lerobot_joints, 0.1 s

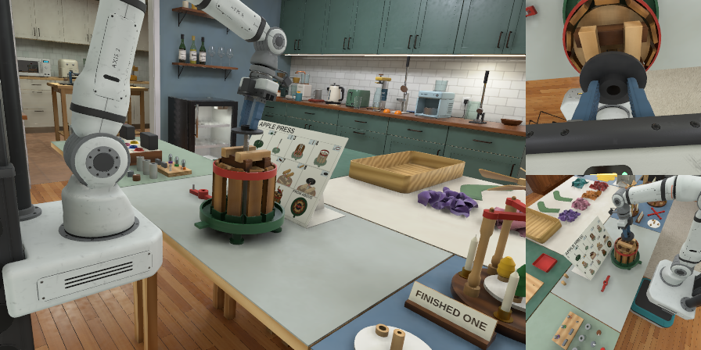R joints 3 7 107 -1 81 -4, 443 -26 301, -25 -1 -97, 2 -100 0, 35. Torso joints 409. Base. Camera -151 -797 428, 63 73 -26, 77 -63 7
{"j1.pos": 3.3, "j2.pos": 7.1, "j3.pos": 106.7, "j4.pos": -1.2, "j5.pos": 80.9, "j6.pos": -4.0, "grip.pos": 32, "t1.pos": 409.4, "forward.pos": 0.0, "left.pos": 0.0, "turn_left.pos": 0.0}

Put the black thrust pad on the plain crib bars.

{"j1.pos": 3.2, "j2.pos": 7.3, "j3.pos": 107.2, "j4.pos": -1.2, "j5.pos": 80.3, "j6.pos": -4.0, "grip.pos": 23, "t1.pos": 409.5, "forward.pos": 0.0, "left.pos": 0.0, "turn_left.pos": 0.0}
